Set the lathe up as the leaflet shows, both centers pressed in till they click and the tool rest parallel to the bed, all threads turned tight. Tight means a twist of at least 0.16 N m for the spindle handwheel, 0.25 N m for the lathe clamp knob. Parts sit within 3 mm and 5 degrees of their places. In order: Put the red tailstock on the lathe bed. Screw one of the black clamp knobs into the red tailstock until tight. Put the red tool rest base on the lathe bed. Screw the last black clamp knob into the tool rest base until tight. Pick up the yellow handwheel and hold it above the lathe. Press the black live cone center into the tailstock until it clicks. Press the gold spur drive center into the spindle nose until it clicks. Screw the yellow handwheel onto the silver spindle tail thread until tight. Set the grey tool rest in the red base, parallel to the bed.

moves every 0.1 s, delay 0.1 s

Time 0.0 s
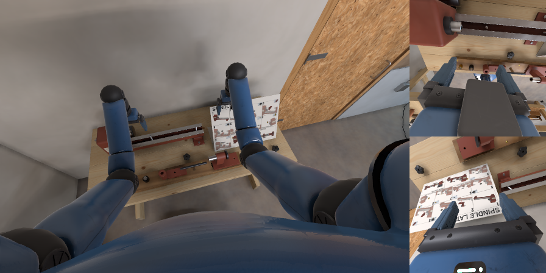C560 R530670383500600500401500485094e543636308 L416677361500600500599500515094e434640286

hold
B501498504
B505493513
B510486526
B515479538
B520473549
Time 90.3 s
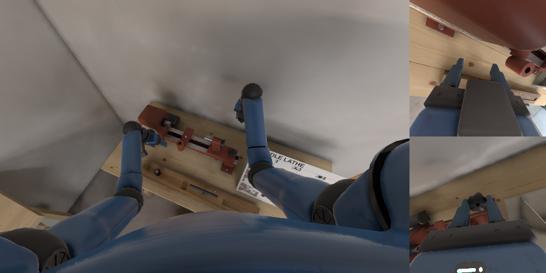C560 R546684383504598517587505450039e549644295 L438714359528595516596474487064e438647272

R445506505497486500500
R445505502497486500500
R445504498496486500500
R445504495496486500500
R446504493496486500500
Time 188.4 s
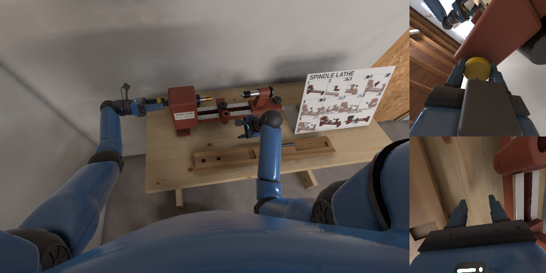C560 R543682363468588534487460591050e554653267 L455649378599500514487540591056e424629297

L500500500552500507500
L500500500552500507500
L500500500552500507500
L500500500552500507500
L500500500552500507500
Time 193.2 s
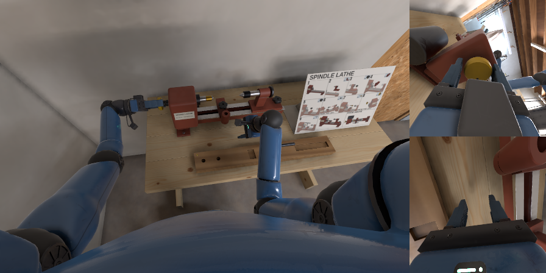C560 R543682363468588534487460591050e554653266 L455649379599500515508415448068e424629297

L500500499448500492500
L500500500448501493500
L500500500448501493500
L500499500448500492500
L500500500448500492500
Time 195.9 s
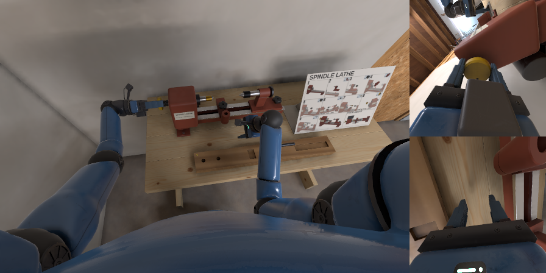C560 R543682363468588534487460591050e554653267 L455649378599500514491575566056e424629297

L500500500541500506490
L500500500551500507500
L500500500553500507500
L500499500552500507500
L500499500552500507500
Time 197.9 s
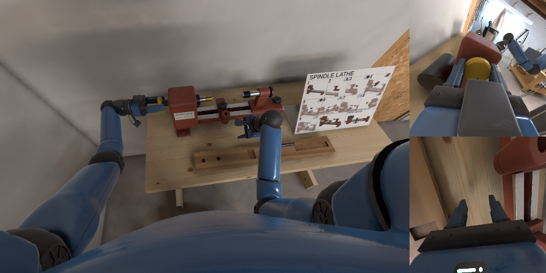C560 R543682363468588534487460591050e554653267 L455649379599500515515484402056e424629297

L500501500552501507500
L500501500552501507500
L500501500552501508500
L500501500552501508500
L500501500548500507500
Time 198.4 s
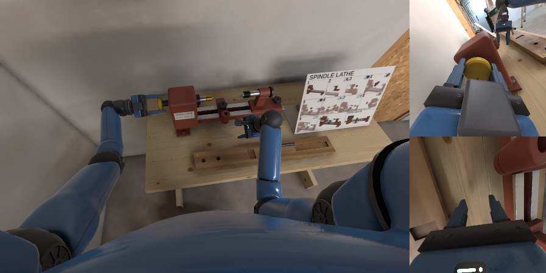C560 R543682363468588534487460591050e554653267 L456649379599500515510575434056e424629297

L500501500530500505500
hold
hold
L500501501500500500500
hold
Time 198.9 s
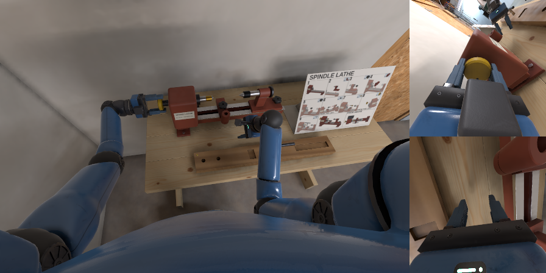C560 R543682363468588534487460591050e554653267 L456649378599499515506594466056e424629297

hold
L500501501499500500512
hold
hold
L500500500
L500499500496501500500
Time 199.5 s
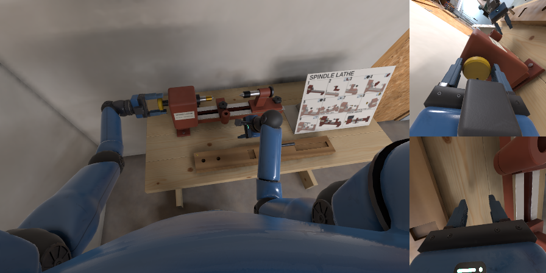C560 R543682362468588534487460591050e554653266 L456649378599500515506594465068e424629297

L500499499478501497500
L500499500459500494500
L500500500450500493500
L500500500448500493500
L500499500448500493500
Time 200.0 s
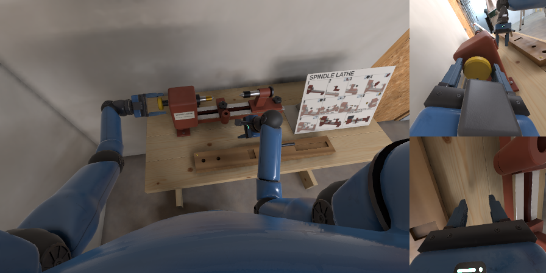C560 R543682363468588534487460591050e554653267 L456649378599500514512555418068e424628298

L500499500448500493500
L500500499448500492500
L500500499448500492500
L500500500448500493500
L500499500448501493500
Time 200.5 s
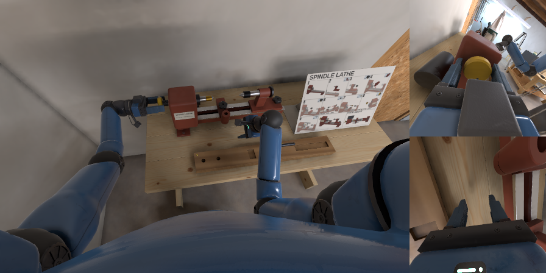C560 R543682363468588534487460591050e554653267 L456649378599500515513460409068e424629297

L500499500448501492500
L500500500448500492500
L500500500447500493500
L500500499448500493500
L500499499448500493500
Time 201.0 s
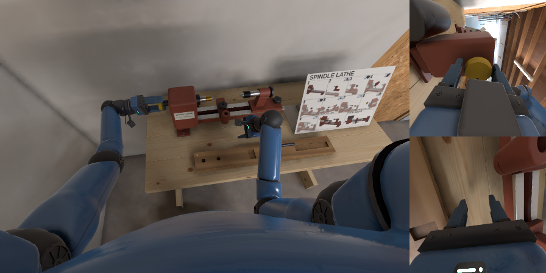C560 R543682363468588534487460591050e554653266 L456649379599500514502401485068e424629297

L500499500448500492500
L500500500448500492500
L500500500448500493500
L500500500448501493500
L500500500448500492500
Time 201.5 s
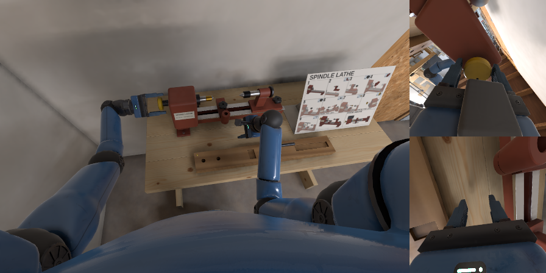C560 R543682363468588534487460591050e554653266 L456649379599500514489433574068e424629297

L500499500448500492500
L500499499448500493500
L500499499448500493500
L500500500448500493500
L500500500448500492500
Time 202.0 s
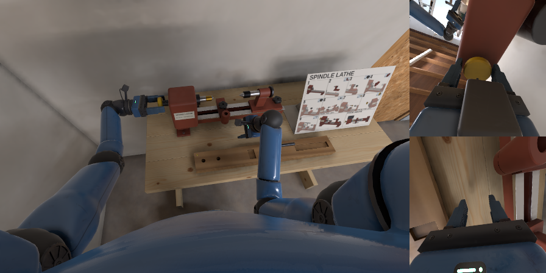C560 R543682363468588534487460591050e554653266 L456649378599500514486527595068e424629297

L500500500451500493500
L500500500470500496500
L500499500490500499500
hold
L501500499500500500500
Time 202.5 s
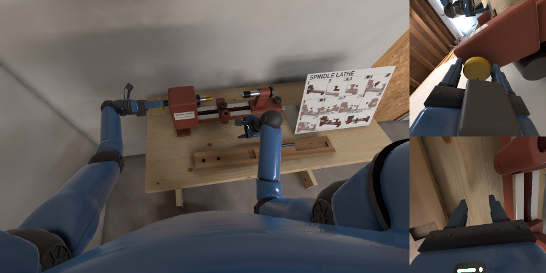C560 R543682363468588534487460591050e554653266 L456649379599500514490575566068e424629297

hold
L500500500500500500460
L500500500500500500460
L500499500500500500460
hold
hold
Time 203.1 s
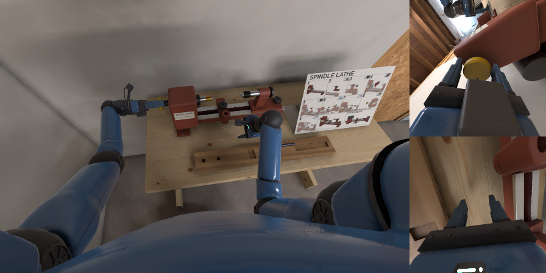C560 R543682363468588534487460591050e554653266 L456649378599500515490575565063e424629297

L500500500500500500460
L500500500504500500490
L500500500523500503490
L500500500542500506490
L500500500551500507500
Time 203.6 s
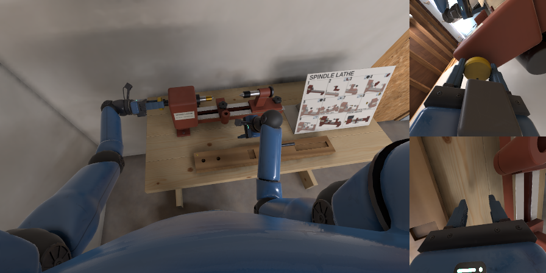C560 R543682363468588534487460591050e554653267 L456649379599500514488557581057e424629297

L500500500553500507500
L500500500554500507500
L500500500553500507500
L500500500553500507500
L500500500553500507500
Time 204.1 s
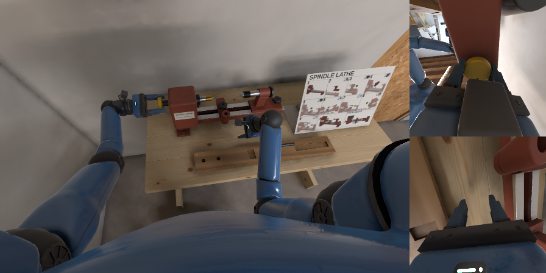C560 R543682363468588534487460591050e554653267 L456649379599500515487461591057e424629297

L500500500553500507500
L500500500554500507500
L500500500554500507500
L500500500553500507500
L500500500553500507500
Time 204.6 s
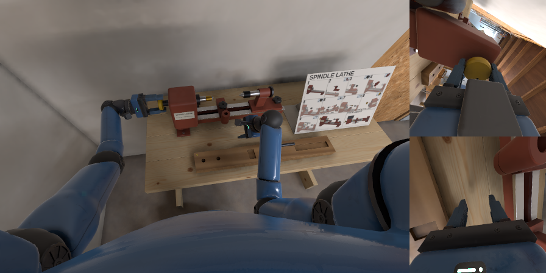C560 R543682363468588534487460591050e554653267 L456649379599500515498401514057e424629297

L500500500553500507500
L500500500553500507500
L500500500553500507500
L500500500554500507500
L500500500554500507500
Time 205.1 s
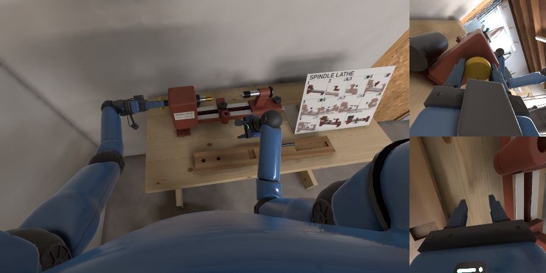C560 R543682363468588534487460591050e554653267 L456649379599500515511436424057e424629297

L500500500553500507500
L500500500553500507500
L500500500553500507500
L500500500553500508500
L500500500554500508500
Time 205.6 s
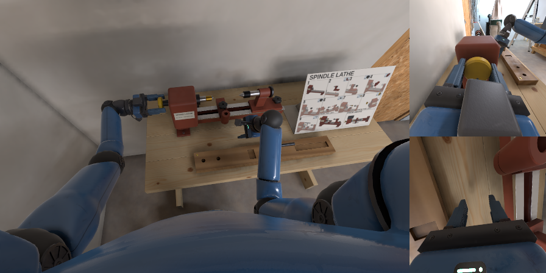C560 R543682363468588534487460591050e554653267 L456649379599500515514531406057e424629297

L500500500550500507500
L500500500531500504500
hold
L500500500505500501500
hold
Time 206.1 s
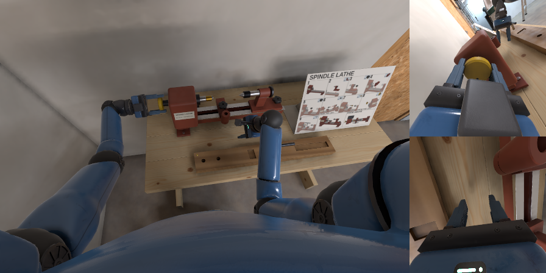C560 R543682363468588534487460591050e554653266 L456649379599500515510577436057e424629297

hold
L500500499504500501515
hold
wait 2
L499499500
L496499500
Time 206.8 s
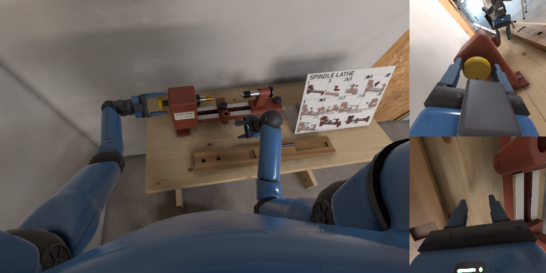C560 R543682363468588534487460591050e554653266 L456649378599500515509578439072e424629297

L491499499
L485499499501500500500
L480498499502499501500
L477497499502499502500
L478496499503499502500
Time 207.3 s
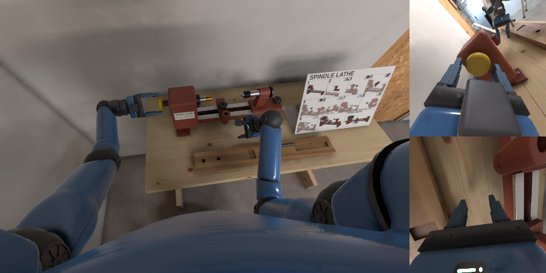C560 R543682362468588534487460591050e554653266 L450648378599500515509580440072e421627298

L483496500503499501500
L488497501502499501500
hold
L499499500
hold
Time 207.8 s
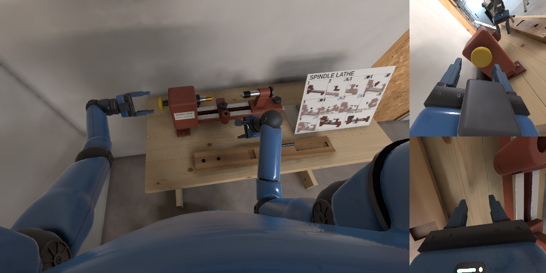C560 R543682363468588534487460591050e554653266 L442647378599502517508582444072e417624299

hold
R500498500 L500499499
R500494500e500495500 L500495499e500496499
R500489500e500488499 L500488500e500488500
R500483499e500482499 L500482500e500482500
R500478499e500480500 L501478499e501481499
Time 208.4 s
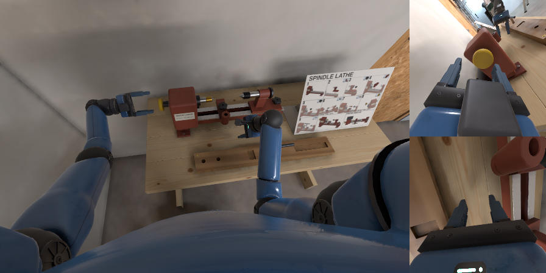C560 R543682363468588534487460591050e554653266 L442647378599502517508582444072e417625298

R500474500e500479501 L500474499e501482498
R500475500e500479501 L500475500e501482498
R500478500e500480500 L500479500e500481499
R500481500e500480500 L500481500e500480500
R500481500e500480500 L500481500e500480500
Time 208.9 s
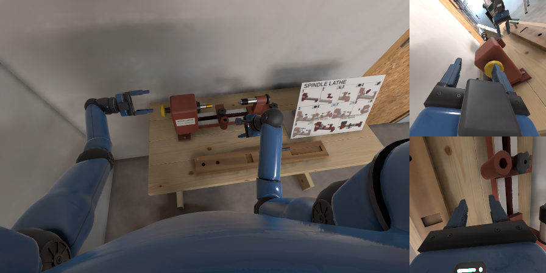C560 R543680362468588534487460591050e554653267 L442645378599502517508582444072e417625298

R500480500e500480500 L500479500e500480500
R500480500e500480499 L500480500e500480500
R500480500e500480499 L500480499e500480500
R500480500e500480499 L500480499e500480500
R500480500e500480499 L500480500e500480500
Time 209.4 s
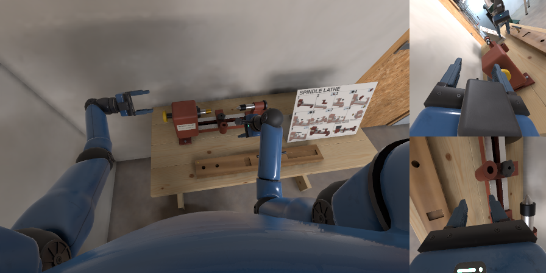C560 R543680363468588534487460591050e554653267 L442645378599502517508582444072e417625298

R500481500e500480499 L500481500e500480500
R500480500e500480499 L500480500e500480500
R500480499e500480499 L500480500e500480500
R500481499e500480499 L500480500e500480500
R501481500e500480499 L500481499e500480500
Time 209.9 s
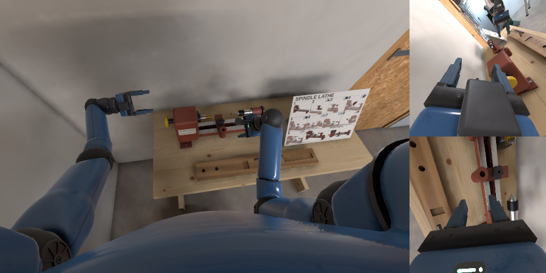C560 R543680362468588534487460591050e554653267 L442645378599502517508582444072e417625298

R501483500e500480499 L500483499e500479501
R500488500e500483498 L500488500e499480502
R500494500e500491498 L500494500e500489501
R500498500
hold
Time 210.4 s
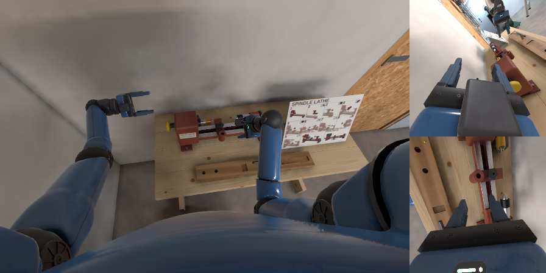C560 R543682363468588534487460591050e554653267 L442647378599502517508582444072e417625299

hold
hold
R505503498499500498495
R511507496498501497500
R518514494497502496500
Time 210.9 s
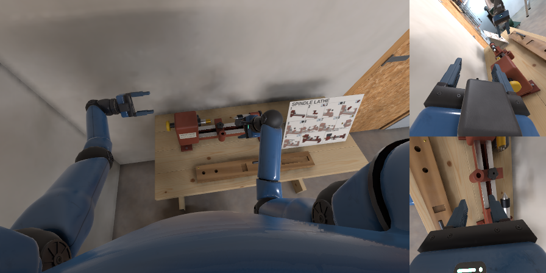C560 R544682362469589534487461591050e554653266 L442647378599502517508582444072e417625298

R525519491495502494500
R533524487493502492500
R537527483492502491500
R538527479491502491500
R537526477490502491500
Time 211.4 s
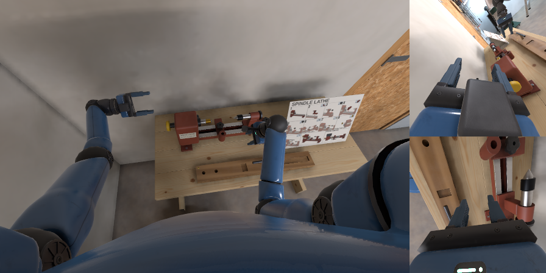C560 R559694357481595525486472595045e555654265 L442647378599502517508582444072e417625298

R536525475490501491500
R535524473490501491500
R530521474490501493500
R524516478492501495500
R517511483494500496500
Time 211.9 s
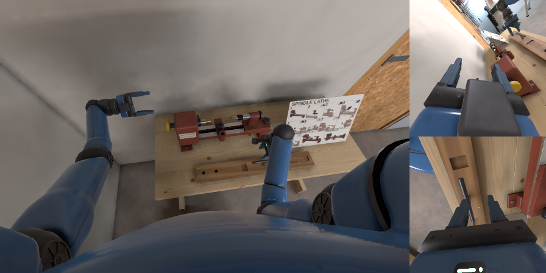C560 R578708343496600507485493599045e556654263 L442647378599502517508582444072e417625299

R511507489496500497500
R505503494
hold
hold
hold
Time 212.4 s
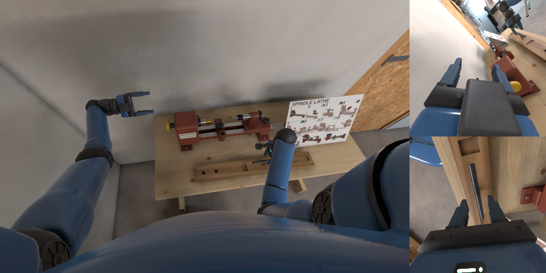C560 R583711338500600501486499599045e556654262 L442647378599502517508582444072e417625299

hold
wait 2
R500508500499500500500
R500516500
R500516500
R500514501
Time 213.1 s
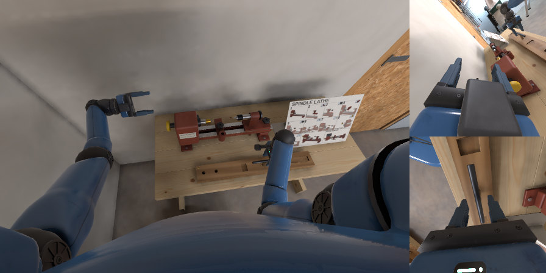C560 R583716338500600500486500599045e556654263 L442647378599502517508582444072e417625299

R500515500
R500516499
R500515500
R500512500
R500506500
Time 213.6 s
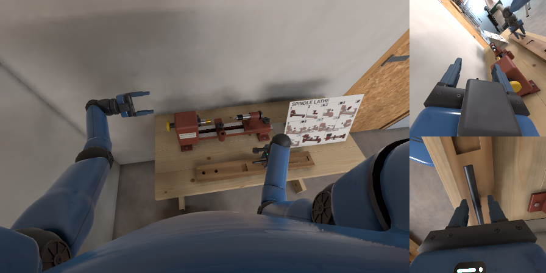C560 R583724338500600500486500599045e556654264 L442647378599502517508582444072e417625299

R501502500
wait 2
R500499500500500500460
R500499500500500500460
R500499500500500500460
hold
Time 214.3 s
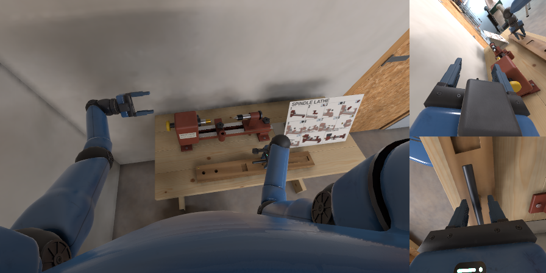C560 R583725338500600500486500599045e556654264 L442647378599502517508582444072e417625299

R500500500500500500460
hold
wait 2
R500499500
R500496500
R500491500
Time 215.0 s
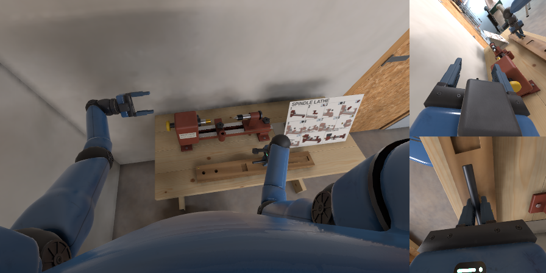C560 R583725338500600500486500599018e556654264 L442647378599502517508582444072e417625299

R500483500
R499476500
R498471502
R495471506
R489473513
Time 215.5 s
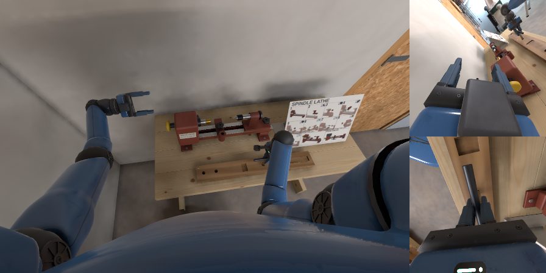C560 R583715338500600500486500599018e556654263 L442647378599502517508582444072e417625298

R482476521
R474479529
R467481533 L500500500
R461482533
R459482531
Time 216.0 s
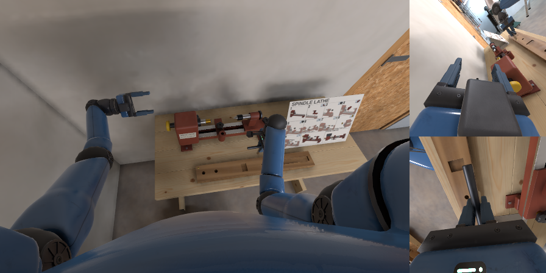C560 R571703351501600500486501599018e556652273 L442647378599502517508582444072e417625298

R457481528
R456480525
R454480522
R454480519
R454481516
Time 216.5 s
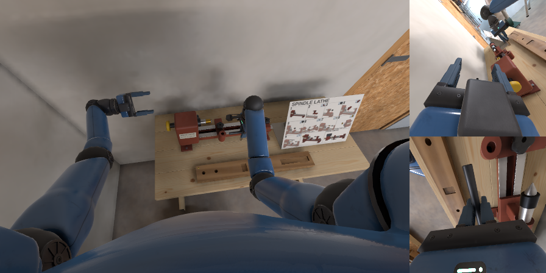C560 R547693366501600499486501599018e551648287 L442647378599502517508582444072e417625298

R456483513
R465490509
R475498505
R486503502
R495504500
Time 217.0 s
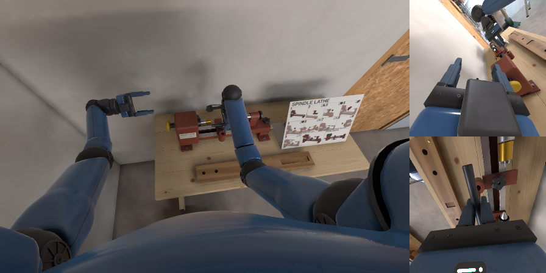C560 R527687372501600499486501599018e543643295 L442647378599502517508582444072e417625298

R500503499
hold
R500499500
hold
hold
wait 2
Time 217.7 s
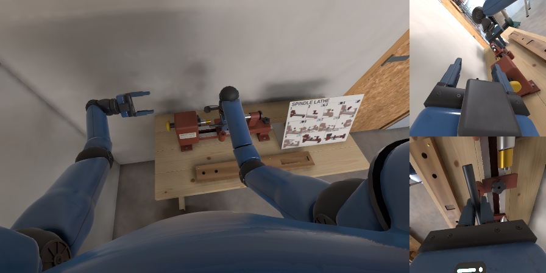C560 R525689372500600500486500599018e543643295 L442647378599502517508582444072e417625298

R501501500
R501503500
R500505500
R500506499
R500509499
R500513500
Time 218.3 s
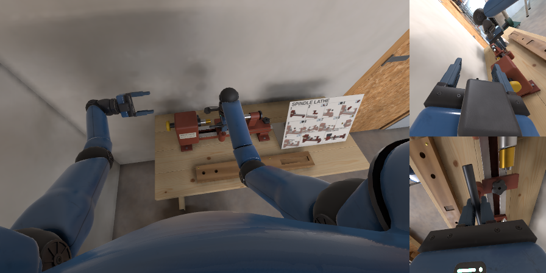C560 R525692372500600500486500599018e543643295 L442647378599502517508582444072e417625298

R500516499
R500517499
R500516499
R500513499
R500507499
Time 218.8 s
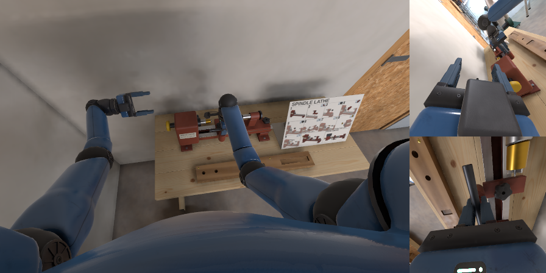C560 R525701372500600500486500599018e543644295 L442647378599502517508582444072e417625298

hold
hold
hold
R500501500500499500527
hold
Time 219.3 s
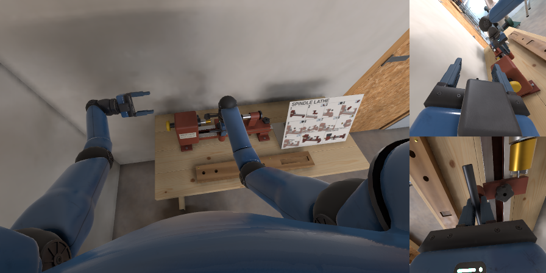C560 R525702372500600500486500599018e543644295 L442647378599502517508582444072e417625299

R500501500500500500500
hold
hold
hold
hold
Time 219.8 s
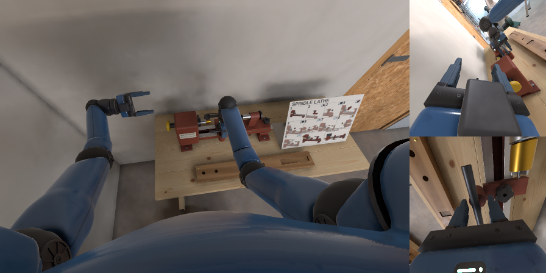C560 R525703372500600500485500599045e543644294 L442647378599502517508582444072e417625298

R500494500
R500488500
R500478501501500500500
R500469500503500501500
R500461499506500502500
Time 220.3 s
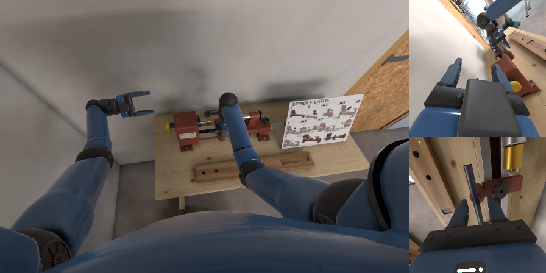C560 R525695373500600501485499599045e543644294 L442647378599502517508582444072e417625298

R501456497508500502500
R501456496509500502500
R501462494510500502500
R501472495508500502500
R501482496505500501500
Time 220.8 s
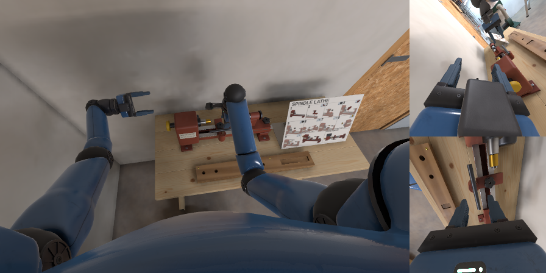C560 R525674371496598518485482597045e544647289 L442647378599502517508582444072e417625299

R501491498
hold
hold
hold
hold
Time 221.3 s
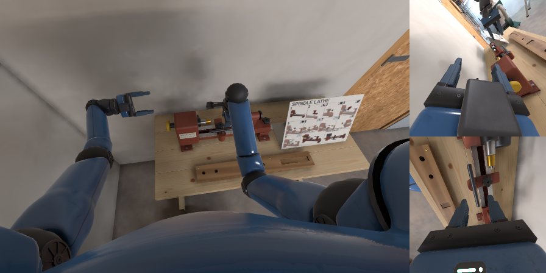C560 R526670370496598521486479597045e545647287 L442647378599502517508582444072e417625298

hold
hold
hold
hold
hold
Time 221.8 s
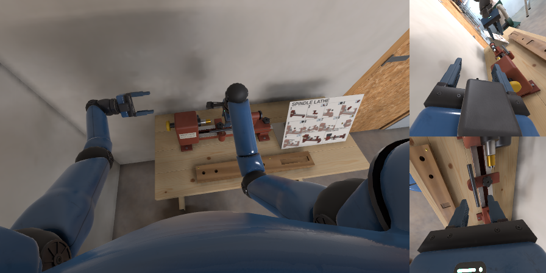C560 R526670370496598521486479597045e545647288 L442647378599502517508582444072e417625298

hold
hold
hold
hold
hold
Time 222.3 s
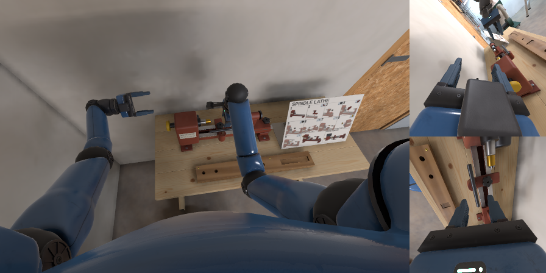C560 R526670370496598521486479597045e545647288 L442647378599502517508582444072e417625298

done
